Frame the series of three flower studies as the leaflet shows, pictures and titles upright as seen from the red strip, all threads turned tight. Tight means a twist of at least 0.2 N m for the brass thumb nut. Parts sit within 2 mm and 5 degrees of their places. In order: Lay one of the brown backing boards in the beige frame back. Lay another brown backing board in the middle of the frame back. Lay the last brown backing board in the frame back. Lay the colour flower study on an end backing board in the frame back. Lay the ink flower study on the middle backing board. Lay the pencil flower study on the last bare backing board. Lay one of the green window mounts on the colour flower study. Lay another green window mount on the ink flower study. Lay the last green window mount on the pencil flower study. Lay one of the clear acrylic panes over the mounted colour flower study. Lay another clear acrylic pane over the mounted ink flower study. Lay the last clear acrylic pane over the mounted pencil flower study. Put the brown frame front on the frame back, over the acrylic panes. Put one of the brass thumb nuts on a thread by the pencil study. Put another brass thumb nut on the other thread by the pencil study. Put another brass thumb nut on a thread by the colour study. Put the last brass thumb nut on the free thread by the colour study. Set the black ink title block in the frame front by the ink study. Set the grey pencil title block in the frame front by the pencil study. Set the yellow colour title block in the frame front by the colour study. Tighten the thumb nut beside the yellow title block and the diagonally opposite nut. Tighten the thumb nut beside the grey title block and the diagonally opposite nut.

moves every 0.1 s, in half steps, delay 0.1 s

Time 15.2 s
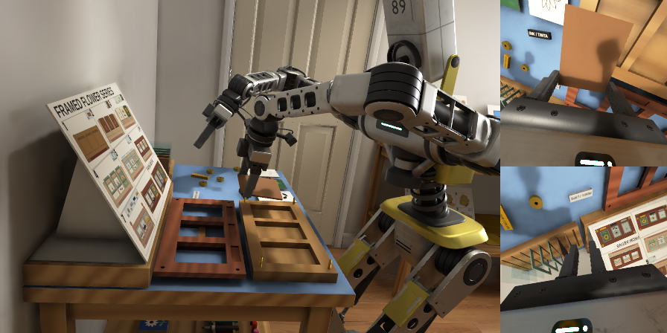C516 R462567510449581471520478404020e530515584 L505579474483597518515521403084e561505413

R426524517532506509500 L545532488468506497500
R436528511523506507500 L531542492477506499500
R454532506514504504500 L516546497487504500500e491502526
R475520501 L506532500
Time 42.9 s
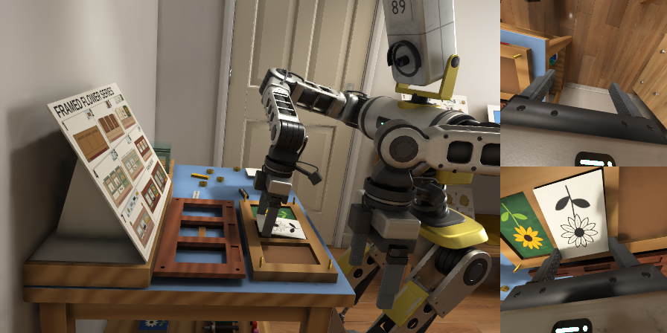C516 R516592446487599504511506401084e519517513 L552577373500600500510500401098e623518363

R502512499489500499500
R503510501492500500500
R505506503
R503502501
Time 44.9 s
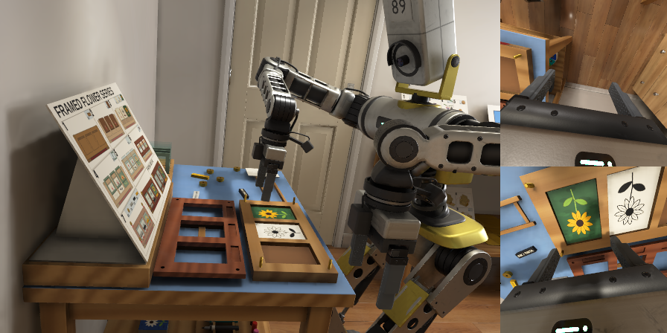C516 R514582474490599498512500401092e516510542 L552577373500600500510500401098e623518363

R493502605503498495500e519506603
R494500602e526508599
R494500602501500497500
R493500605501500496500
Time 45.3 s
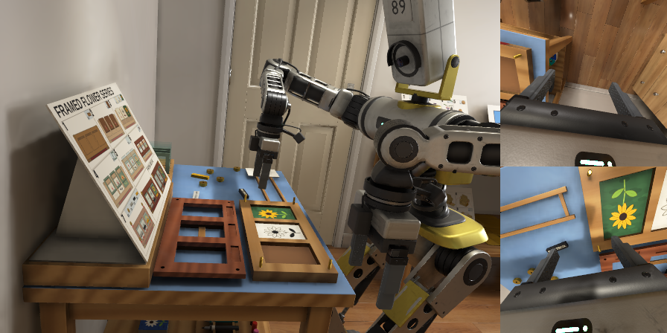C516 R513582496492600499513500401095e520511565 L552577373500600500510500401098e624518363

R493500605
R493500605503498497500
R493502605503498497500
R493502605501500496500
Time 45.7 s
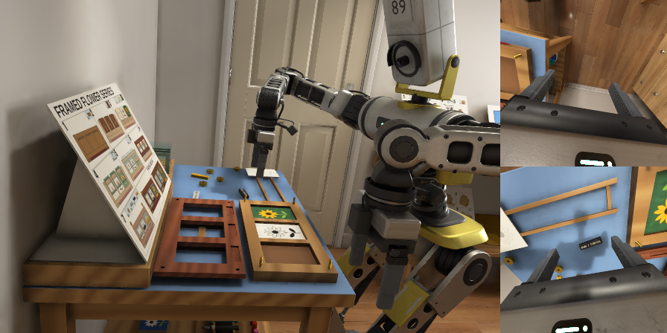C516 R511582519495600499514500401095e531517586 L552577373500600500510500401098e624518363

R494500602501500496500
R494500602
R492500603501500497500
R491500605501500497500
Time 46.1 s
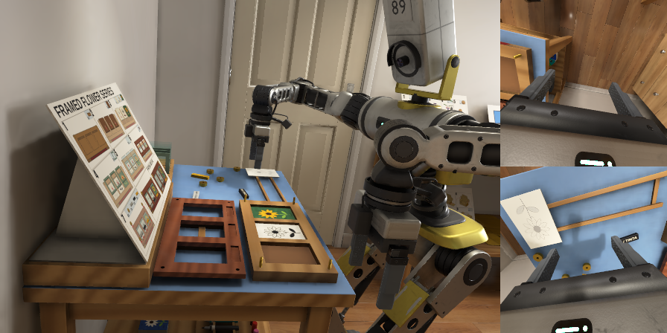C516 R510582544498600499515499401095e551529605 L552577373500600500510500401098e624518363

R493508599503498497500
R495524585503498497500
R496542560501500497500
R497550530
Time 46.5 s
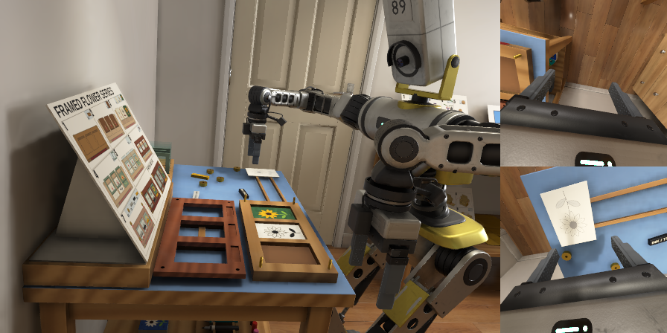C516 R509586560500600500515500401095e560535609 L552577373500600500510500401098e624518363

R499542509
R500520500
hold
hold
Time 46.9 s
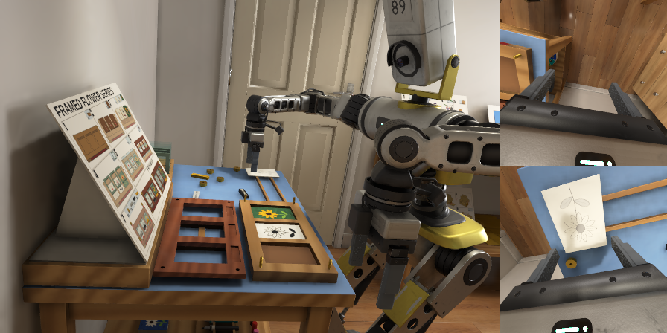C516 R509593563500600500515500401095e563536610 L552577373500600500510500401098e624518363

hold
R499510498
R499522498500500500497
R498526501
R498522501
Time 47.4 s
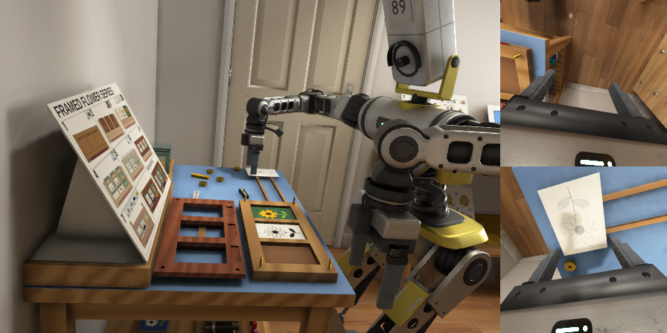C516 R508596562500600500515500401092e562536610 L552577373500600500510500401098e624518363

R500514500
hold
hold
R500500500500500500488
hold
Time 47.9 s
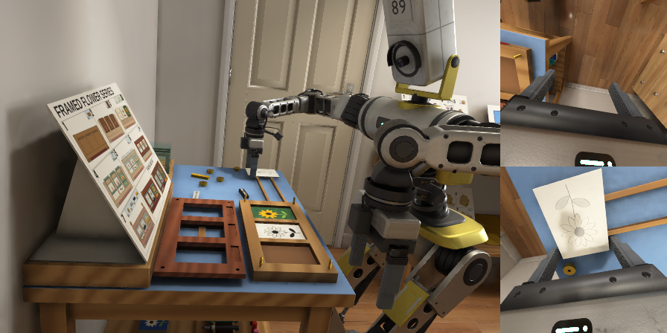C516 R508598562500600500515500401092e562536610 L552577373500600500510500401098e623518363

hold
hold
R500496500500500500494
R501476497
R501454491
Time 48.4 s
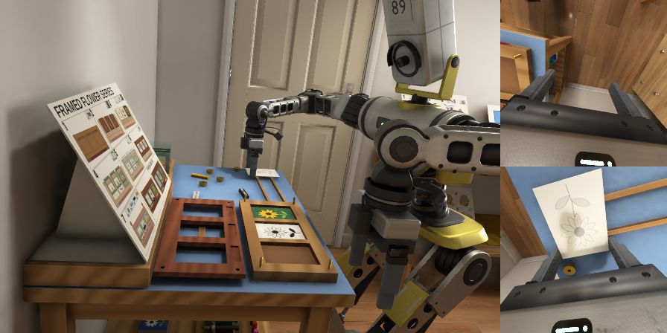C516 R508598563500600500515500401084e562536610 L552577373500600500510500401098e624518363

R502444472
R503446449500500500500
R505462421501500502500
R506482404e436464468
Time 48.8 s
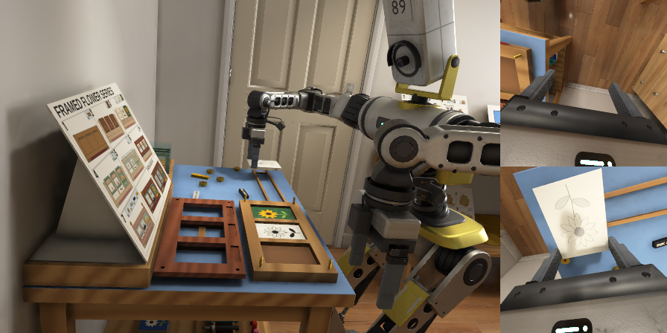C516 R509586555499600500515500401084e556532607 L552577373500600500510500401098e623518363

R507496395499502503500e425454454
R507498395e425452448
R509498395499500503500e424454436
R509498393499500503500e426460429
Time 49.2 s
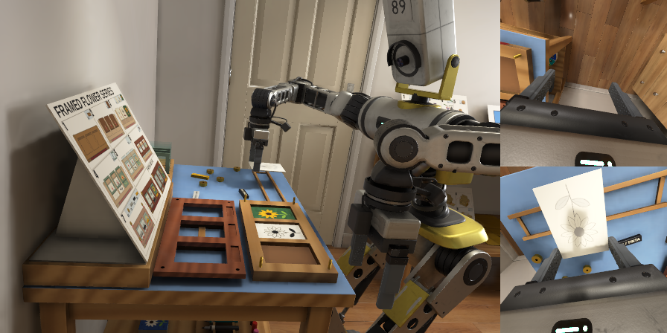C516 R510585535498600500514501401084e543525600 L552577373500600500510500401098e623518363

R509496393499500503500e429464419
R507496395497502503500e437466413
R507496395
R507498395499500503500
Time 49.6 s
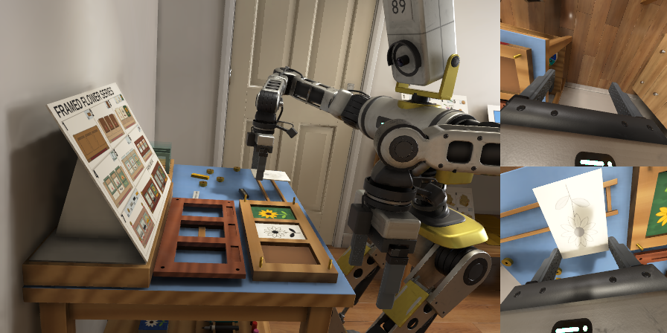C516 R512584513496600500514501401084e528516582 L552577373500600500510500401098e623518363

R507498393499500503500
R507498395499500503500
R507496395499500503500e475484399
R507496395499500504500e483486392
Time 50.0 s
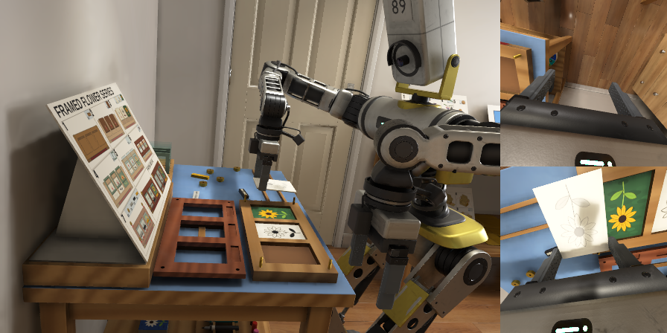C516 R514583490494600500513501401084e518513561 L552577373500600500510500401098e623518363

R507496395499502504500e490492394
R507496395e496500399
R507496395497500503500e503504401
R507496395e510506403
